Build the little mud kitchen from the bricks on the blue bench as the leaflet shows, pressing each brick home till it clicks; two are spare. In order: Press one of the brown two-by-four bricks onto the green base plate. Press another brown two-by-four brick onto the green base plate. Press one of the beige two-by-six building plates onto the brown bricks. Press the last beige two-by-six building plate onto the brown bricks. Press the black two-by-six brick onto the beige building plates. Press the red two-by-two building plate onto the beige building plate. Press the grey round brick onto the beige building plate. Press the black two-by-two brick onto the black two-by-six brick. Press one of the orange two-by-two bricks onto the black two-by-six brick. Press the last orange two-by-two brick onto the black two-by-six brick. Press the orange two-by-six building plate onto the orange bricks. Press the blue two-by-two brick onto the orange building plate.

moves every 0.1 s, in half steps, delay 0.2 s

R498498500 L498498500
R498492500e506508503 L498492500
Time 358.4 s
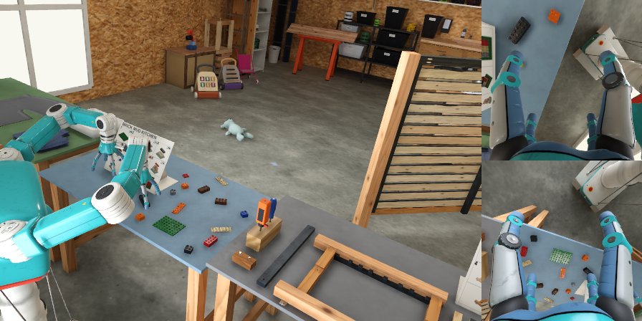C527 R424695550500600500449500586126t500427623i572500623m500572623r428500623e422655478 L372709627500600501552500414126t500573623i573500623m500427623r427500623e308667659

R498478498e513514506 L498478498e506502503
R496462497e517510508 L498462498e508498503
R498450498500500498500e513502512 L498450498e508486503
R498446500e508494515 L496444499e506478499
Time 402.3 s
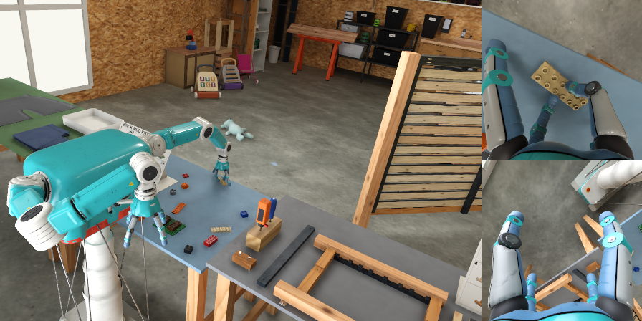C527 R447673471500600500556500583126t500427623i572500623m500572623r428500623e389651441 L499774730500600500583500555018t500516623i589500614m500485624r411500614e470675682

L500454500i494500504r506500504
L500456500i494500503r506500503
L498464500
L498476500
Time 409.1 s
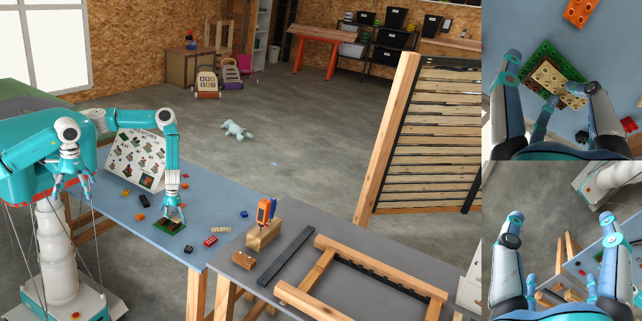C527 R377673520500600500555500584126t500427623i572500623m500572623r428500623e319651490 L445765618501600501556498583018t500516623i575500622m500485624r425500622e428663670

hold
L497498504
hold
hold
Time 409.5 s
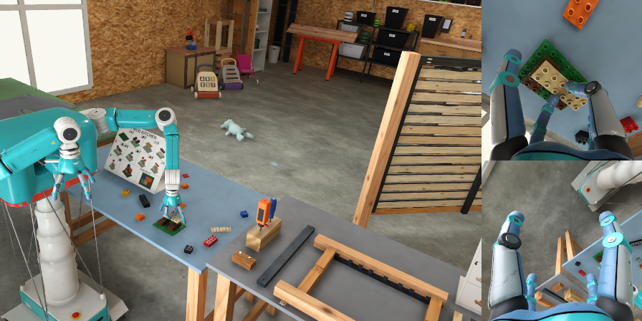C527 R377673520500600500555500584126t500427623i572500623m500572623r428500623e319651490 L445765618501600501556499583018t500516623i575500622m500485624r425500622e428663670

hold
L496502501502500500500
L494506501502500502500
L496508501
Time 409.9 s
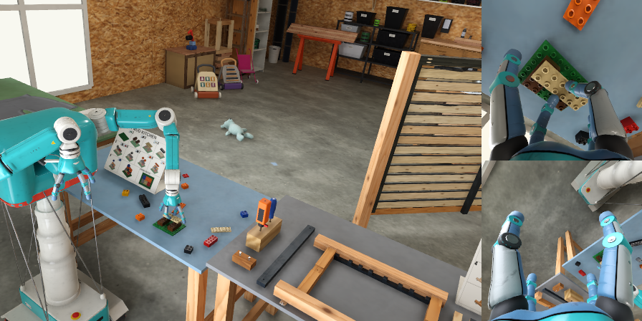C527 R377673520500600500555500584126t500427623i572500623m500572623r428500623e319651490 L445765618501600501556498583018t500516623i575500622m500485624r425500622e428663670

L498506500
hold
hold
L500498502
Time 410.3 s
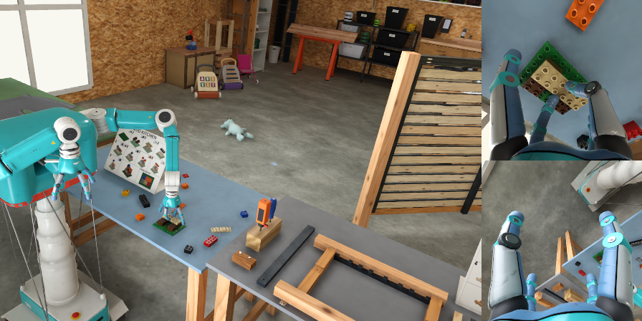C527 R377673520500600500555500584126t500427623i572500623m500572623r428500623e319651490 L444767618500600502556498583018t500516623i575500622m500485624r425500622e428665669

hold
L500500502
L498508502
L497516504
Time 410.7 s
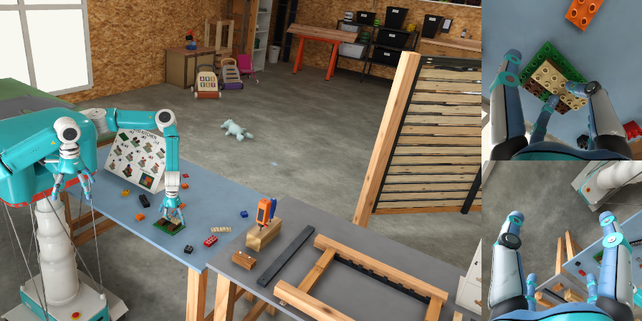C527 R377673520500600500555500584126t500427623i572500623m500572623r428500623e319651490 L444767618500600502556499583018t500516623i575500622m500485624r425500622e428665669

L497524504
L497530506
L497530506
L495534507
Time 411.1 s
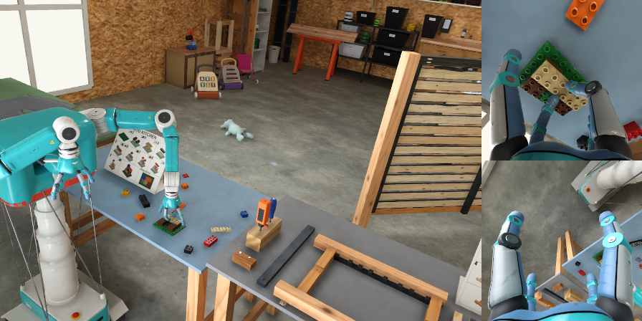C527 R376672520501600500555500584126t500427623i572500623m500572623r428500623e319651490 L444768618501600501556498583018t500517623i575500622m500485623r425500622e428666669

Le501518490
hold
R506498501
R506498501
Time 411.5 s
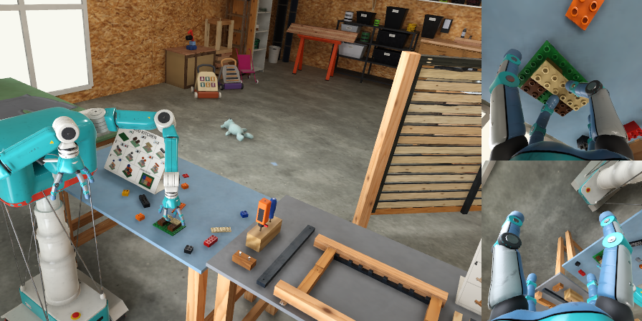C527 R376672520501600500555500584126t500427623i572500623m500572623r428500623e319651490 L444768618502600501556498583018t500517623i575500622m500485622r425500622e428666668

hold
hold
L497522506
L497512504m500514494
